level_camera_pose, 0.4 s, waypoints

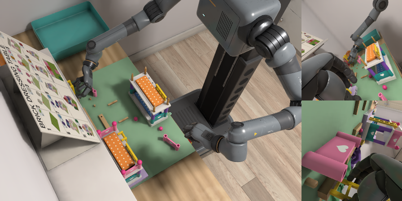R -290 1348 817, -78 41 -48, 53 0 -85, 35, tips 17 20 123, 26 72 125, 6 72 124, -13 40 64. L 241 1168 521, -27 94 21, 74 34 -58, 25, tips 16 -26 124, 25 -67 124, 6 -67 124, -13 -40 67. Base. Camera 1415, 5 86 50, 100 -6 0
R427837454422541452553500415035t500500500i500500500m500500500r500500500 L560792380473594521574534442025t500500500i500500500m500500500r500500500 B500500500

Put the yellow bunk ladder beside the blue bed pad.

R427835454423541452553500415020t501515497i499491498m500492498r500500496
